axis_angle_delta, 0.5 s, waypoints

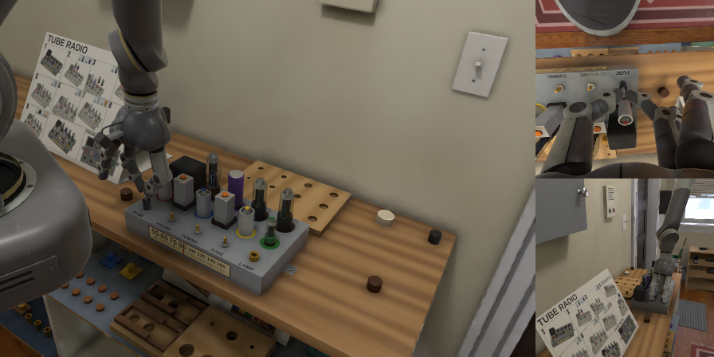R 372 263 110, -1 5 -100, -25 97 5, 1, tips 0 -15 175, 30 94 177, 0 10 178, -30 95 176. Base. Camera 53 -463 610, 57 63 -52, 77 -63 7

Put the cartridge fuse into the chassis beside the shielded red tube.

position: 0.0 0.1 -1.3; gripper: 0.0; thumb: 0.0 0.6 -0.2; index: 0.0 0.0 0.0; middle: 0.0 -1.1 -0.4; ring: 0.0 0.0 0.0
